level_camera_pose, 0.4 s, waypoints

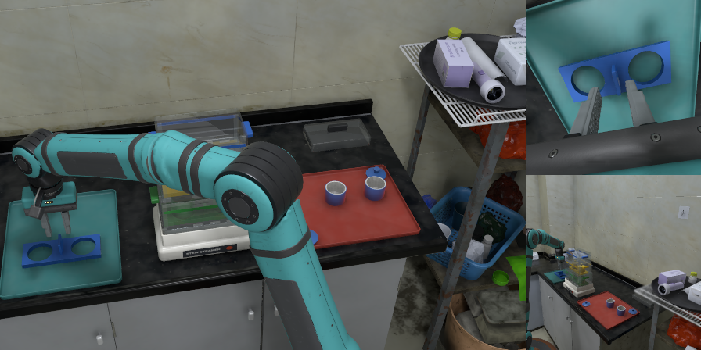R -446 1076 1064, 0 100 0, -98 0 -21, 32. Base. Camera 1893, 2 65 76, 100 -2 0
R388769516500600500402500479032 B500500500

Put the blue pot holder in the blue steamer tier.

R387782517499600500402499478032
